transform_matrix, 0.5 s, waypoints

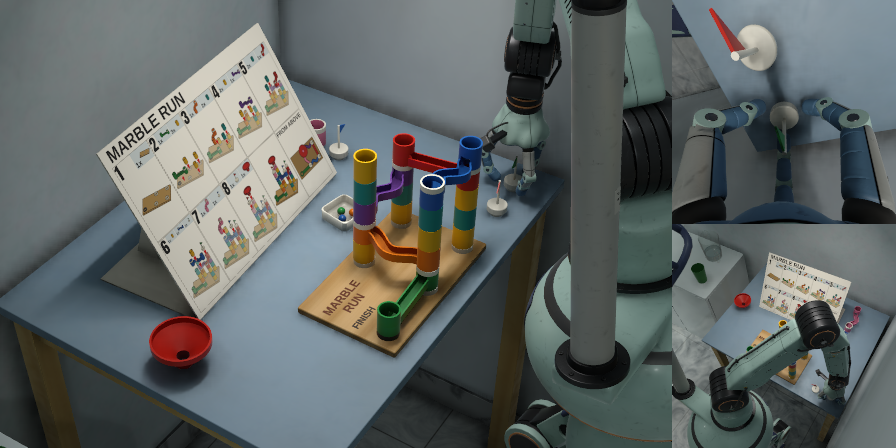R 264 -262 25, 0 0 -100, 77 -64 0, 48, tips 0 -32 147, 27 16 147, -28 16 146. Base. Camera -413 1120 1202, 47 -60 -65, -80 -61 -1
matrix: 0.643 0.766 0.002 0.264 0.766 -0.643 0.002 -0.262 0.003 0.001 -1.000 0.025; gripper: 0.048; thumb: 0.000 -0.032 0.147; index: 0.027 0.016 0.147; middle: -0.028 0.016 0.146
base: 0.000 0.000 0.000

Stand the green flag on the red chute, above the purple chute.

matrix: 0.643 0.766 0.004 0.264 0.766 -0.643 0.001 -0.262 0.003 0.003 -1.000 0.019; gripper: 0.026; thumb: 0.000 -0.020 0.144; index: 0.014 0.009 0.142; middle: -0.014 0.009 0.142
